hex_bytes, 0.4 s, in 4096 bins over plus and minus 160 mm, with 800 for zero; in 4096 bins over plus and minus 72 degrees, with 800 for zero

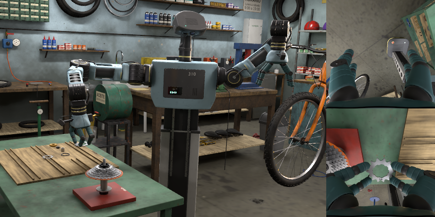R -312 431 1507, 8 99 7, -57 -1 82, 38, tips 19 -27 112, 19 27 112, -19 27 112, -19 -27 112. L 470 151 1581, 0 100 0, -100 0 3, 112, tips 19 66 131, 19 -66 131, -19 -66 131, -19 66 131. Base. Camera 595, 1 17 98, 100 -4 0

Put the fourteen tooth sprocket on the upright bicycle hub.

7BF42979B8007F6800CAA8008008008008008008008008008008008007FF7FB800800800800000800800800800800800800800800800800800800800800
